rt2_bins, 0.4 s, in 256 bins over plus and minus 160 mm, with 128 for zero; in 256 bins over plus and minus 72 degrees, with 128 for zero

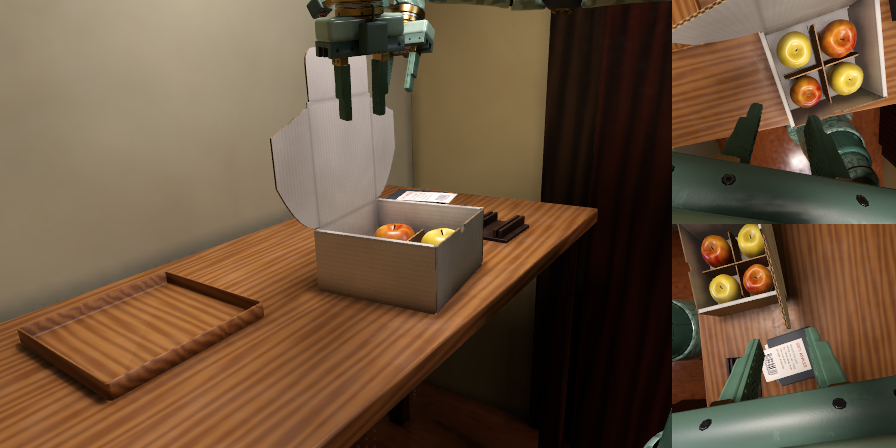R 635 -151 312, -1 42 -91, 100 -1 -2, 42. L 536 167 296, 7 -10 -99, -52 -85 5, 42. Base. Camera 174 809 352, 52 -80 -29, -85 -53 -6

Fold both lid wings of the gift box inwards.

0 128 128 128 128 128 128 158 149 155 141 130 128 78 157 128 128 128
